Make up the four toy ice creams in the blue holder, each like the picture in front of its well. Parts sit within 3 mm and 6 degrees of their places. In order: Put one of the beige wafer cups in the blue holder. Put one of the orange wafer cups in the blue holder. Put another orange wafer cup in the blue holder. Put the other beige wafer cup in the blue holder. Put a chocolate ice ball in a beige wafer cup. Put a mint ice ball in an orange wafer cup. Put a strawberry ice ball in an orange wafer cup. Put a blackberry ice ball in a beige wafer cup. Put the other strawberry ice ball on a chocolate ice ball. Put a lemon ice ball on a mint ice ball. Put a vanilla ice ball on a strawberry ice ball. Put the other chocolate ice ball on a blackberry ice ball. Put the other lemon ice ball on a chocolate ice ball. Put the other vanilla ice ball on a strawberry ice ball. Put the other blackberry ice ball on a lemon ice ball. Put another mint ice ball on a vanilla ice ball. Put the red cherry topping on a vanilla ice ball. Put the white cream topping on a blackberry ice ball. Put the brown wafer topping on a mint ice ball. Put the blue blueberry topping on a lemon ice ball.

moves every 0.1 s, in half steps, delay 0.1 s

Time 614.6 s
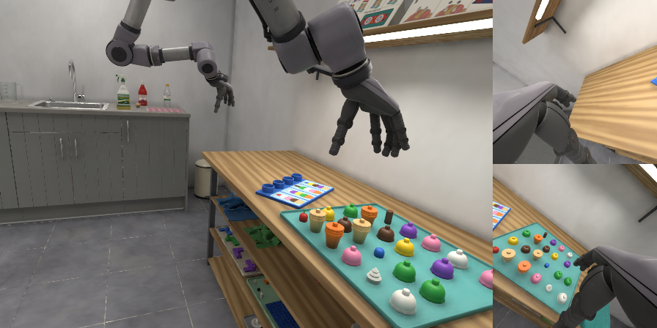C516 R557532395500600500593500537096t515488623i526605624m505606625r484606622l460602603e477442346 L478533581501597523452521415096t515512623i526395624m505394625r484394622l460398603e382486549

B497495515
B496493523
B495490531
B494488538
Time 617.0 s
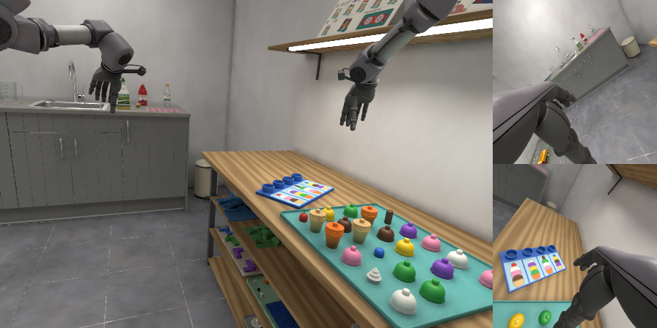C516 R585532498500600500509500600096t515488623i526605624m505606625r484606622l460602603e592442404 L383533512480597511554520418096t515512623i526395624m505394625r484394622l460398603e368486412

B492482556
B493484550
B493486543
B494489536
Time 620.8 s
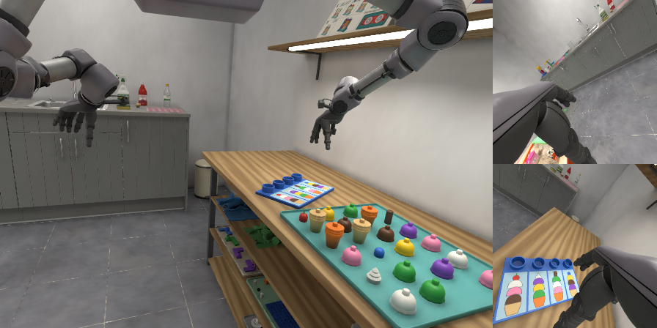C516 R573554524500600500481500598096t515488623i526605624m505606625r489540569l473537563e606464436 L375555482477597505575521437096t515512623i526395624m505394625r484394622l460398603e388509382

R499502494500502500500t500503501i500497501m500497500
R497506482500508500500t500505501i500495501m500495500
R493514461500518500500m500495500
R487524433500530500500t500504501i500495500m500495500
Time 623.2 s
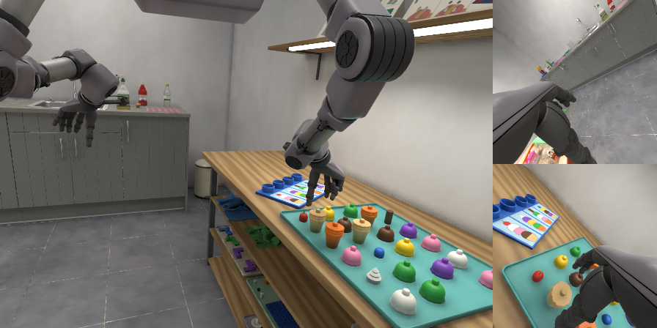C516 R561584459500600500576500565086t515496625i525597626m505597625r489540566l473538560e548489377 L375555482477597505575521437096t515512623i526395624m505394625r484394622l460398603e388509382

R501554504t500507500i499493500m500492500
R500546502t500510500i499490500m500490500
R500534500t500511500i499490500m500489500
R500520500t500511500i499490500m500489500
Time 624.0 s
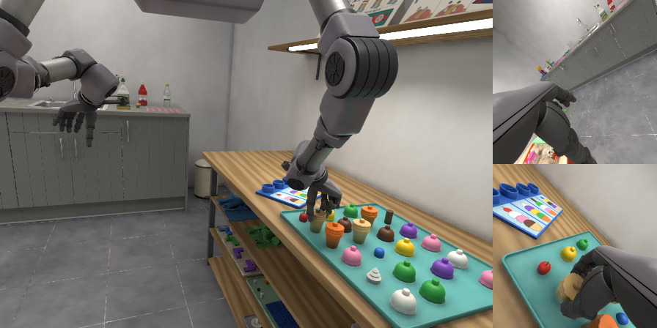C516 R561597460500600500576500565045t515515625i523576626m505576626r489540566l473538560e546496382 L375555482477597505575521437096t515512623i526395624m505394625r484394622l460398603e388509382

Rt500502499i500498499m500498499r500500499l500500499
Rt500503499i500497499m500496499r500500497l500500497
Rt500506499
Ri500497500r500500497l500500498
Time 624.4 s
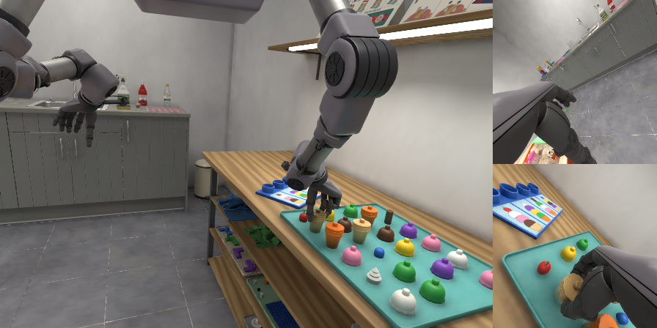C516 R561597460500600500576500565046t515515624i523575625m505575625r489540565l473538558e546496382 L375555482477597505575521437096t515512623i526395624m505394625r484394622l460398603e388509382

R500496500r500500497l500500498
R500476500t501505500
R500452502r500501498l500501498
R499430516500508500500
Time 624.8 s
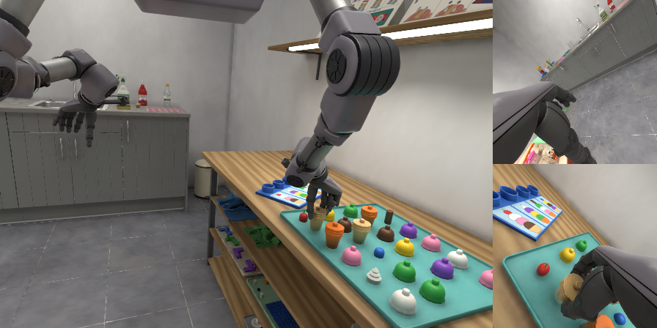C516 R561595460500600500576500565045t515515624i523575625m505575625r489540561l473538556e546495381 L375555482477597505575521437096t515512623i526395624m505394625r484394622l460398603e388509382

R496422537500520500500
R488442575500540500500
R478470609500558500500
R466482634500568500500
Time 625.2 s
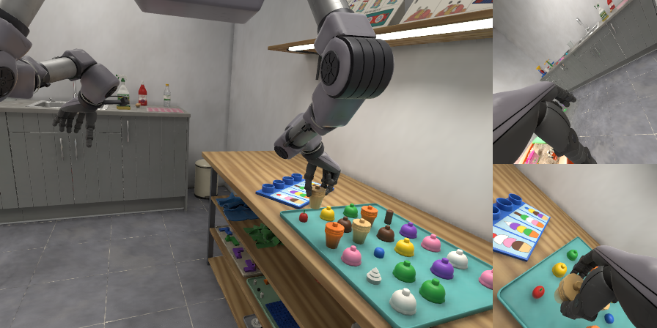C516 R560580471500600500588500547045t515515625i523575625m505575625r488541560l473539554e544496382 L376555481477597505575521437096t515512623i526395624m505394625r484394622l460398603e388509382

R460488633498570500500
R453492630498572500500
R447494629500570498500
R440498626500566498500
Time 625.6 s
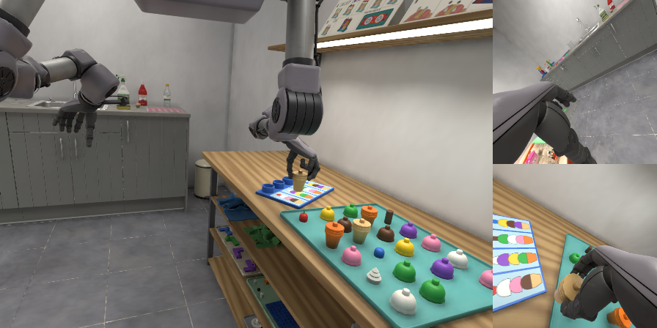C516 R552578496499600500600501503045t515515625i523575625m505575625r488541560l473539554e528518414 L375555481477597505575521437096t515512623i526395624m505394625r484394622l460398603e388509382

R436500622500564500500
R435502617500560500500
R438504602498552500500
R452508575498538500500
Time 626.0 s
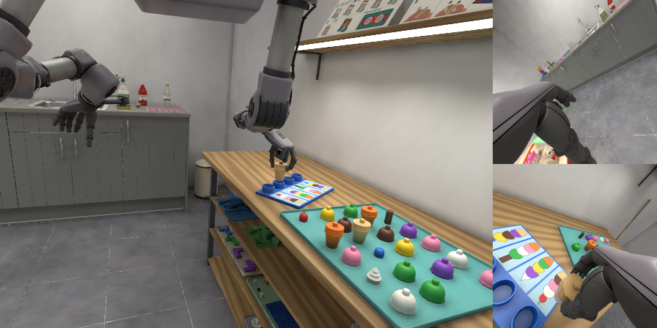C516 R537578524500600500588500452045t515515625i523575625m505575625r488541560l473539554e516521452 L375555482477597505575521437096t515512623i526395624m505394625r484394622l460398603e388509382

R468512550500526500500
R480514528502516502500
R490510514502506502500
R497508507500502500500
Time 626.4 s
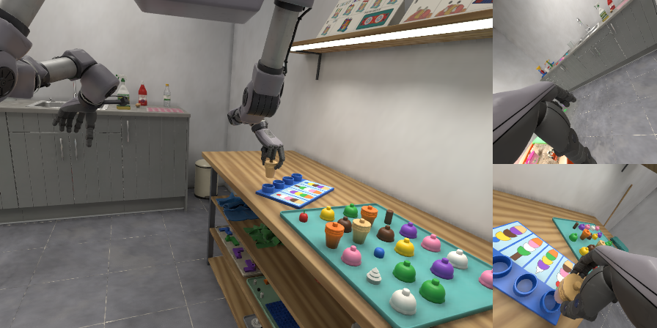C516 R530581534500600500578500437045t515515625i523575625m505575625r488541560l473539554e511516471 L375555482477597505575521437096t515512623i526395624m505394625r484394622l460398603e388509382

hold
hold
hold
hold
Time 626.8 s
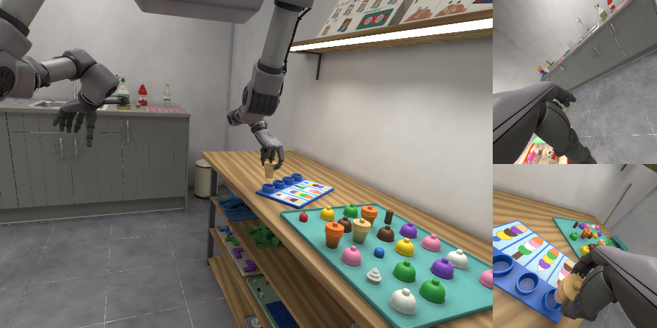C516 R530581535500600500578500437045t515515625i523575625m505575625r488541560l473539554e511515472 L375555482477597505575521437096t515512623i526395624m505394625r484394622l460398603e388509382

hold
hold
R500524498
R500546498t499506499
R500548498
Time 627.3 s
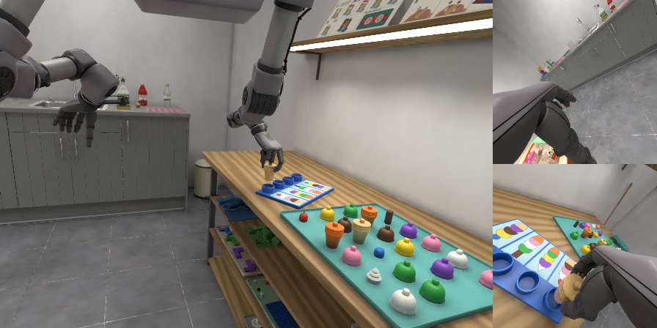C516 R530583535500600500578500437045t515515625i523575625m505575625r488541560l473539554e511515473 L375555482477597505575521437096t515512623i526395624m505394625r484394622l460398603e388509382

R500540500
R500528500
R502520500t501505500
R502516500
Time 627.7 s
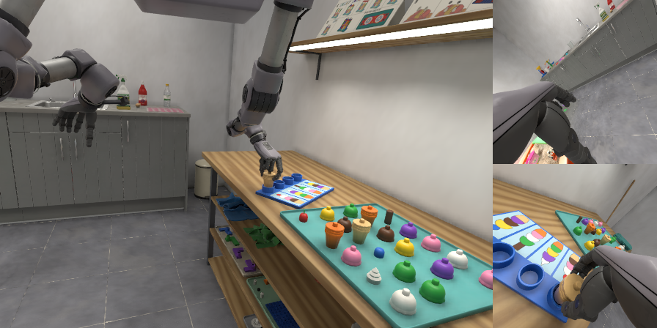C516 R530593535500600500578500437045t514515624i523575625m505575625r488541560l473539554e511514476 L375555482477597505575521437096t515512623i526395624m505394625r484394622l460398603e388509382

R500514500
R498510502
R500506500
R500504500
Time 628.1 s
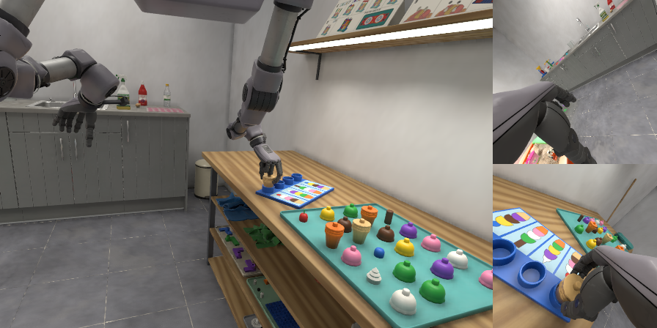C516 R530595535500600500578500437045t515515625i523575625m505575625r488541560l473539554e511513477 L375555482477597505575521437096t515512623i526395624m505394625r484394622l460398603e388509382

hold
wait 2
Rt500503500i500499500m500499500
R500504500t499500500i500500501m500499500
Rt500499500i500501500m500501500
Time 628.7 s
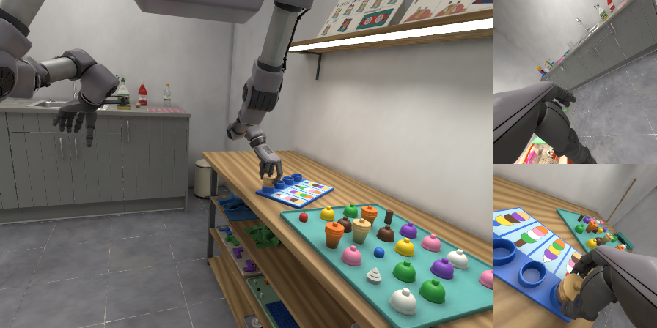C516 R530596535500600500578500437045t515515625i523575626m505575625r488541560l473539554e511513478 L375555482477597505575521437096t515512623i526395624m505394625r484394622l460398603e388509382

hold
R500498498t500499500i500501499m500501500
R500490498t500498500i500502500m500502500
R500474498t500495500i501505500m500505500
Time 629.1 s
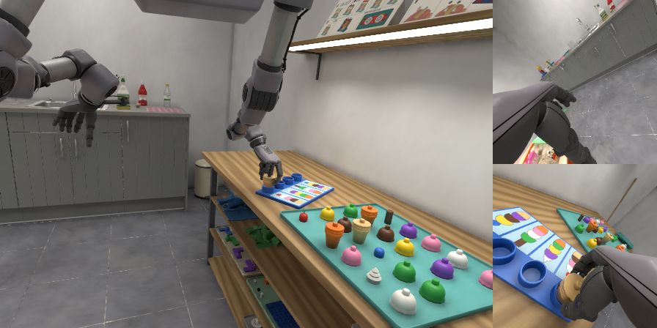C516 R530596535500600500578500437047t515513625i523576626m505576625r488541560l473539554e511513478 L375555482477597505575521437096t515512623i526395624m505394625r484394622l460398603e388509382

R503460495t500493500i501509500m500509500r500499503l500499502
R510452476t500491500i501511500m500511500r500499504l500499504
R522450448t501490500i501512500m500512500r500499504l500499504
R536466411t501489500i501511500m500511500r500500503
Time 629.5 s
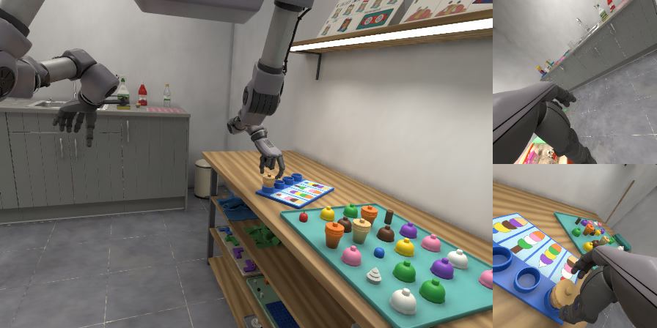C516 R531588533500600500578500437064t514506625i524585626m505585626r489540563l473538556e512516471 L375555482477597505575521437096t515512623i526395624m505394625r484394622l460398603e388509382

R547482383i501508500m500508500
R553492369t500497500l500500501
R553494367
R549496372
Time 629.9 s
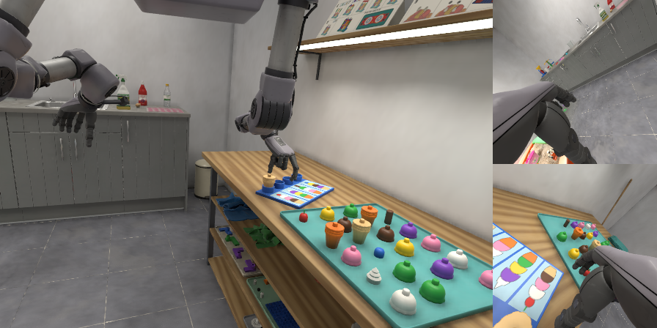C516 R540583510500600500578500437086t515496625i525597626m505596626r489540565l473538559e519522446 L375555481477597505575520437096t515512623i526395624m505394625r484394622l460398603e388509382

R551498370
R550500374
R551500372
R551504372
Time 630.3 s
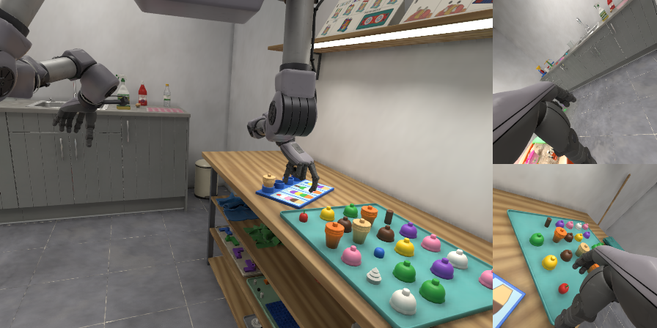C516 R551582482500600500578500437086t515496625i525597626m505597626r489540566l473538559e528519418 L375555482477597505575520437096t515512623i526395624m505394625r484394622l460398603e388509382

R551506372
R547506383
R543506393
R534506413
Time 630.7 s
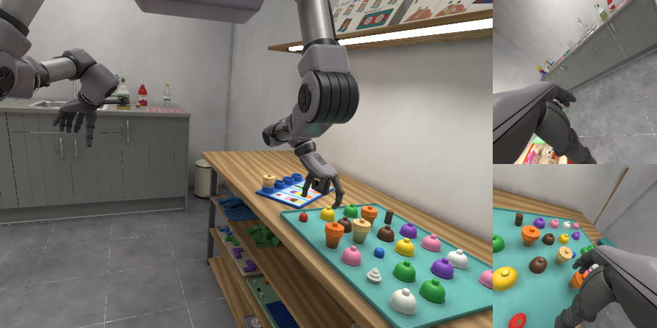C516 R562583455500600500578500437086t515496625i525597626m505597626r489540566l473538559e540507394 L375555481477597505575520437096t515512623i526395624m505394625r484394622l460398603e388509382

R525504433
R515502459
R510502474
R506502487
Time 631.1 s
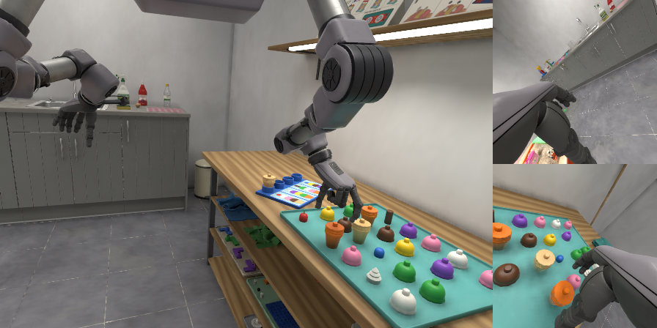C516 R568584440500600500578500437086t515496625i525597626m505597626r489540566l473538559e546498384 L375555481477597505575521437096t515512623i526395624m505394625r484394622l460398603e388509382

hold
hold
hold
hold
R498524502i500499500m500499500
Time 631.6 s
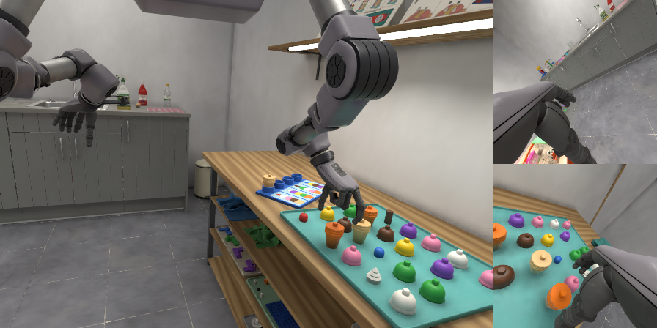C516 R568584438500600500578500437086t515496625i525597626m505597626r489540566l473538559e547497383 L375555482477597505575521437096t515512623i526395624m505394625r484394622l460398603e388509382

R499546504t500504500i500496500m500495500
R497552505t500508500i499492500m500492500
R498546502t500510500i499490500m500490500
R500532502t500510500i499490500m500489500
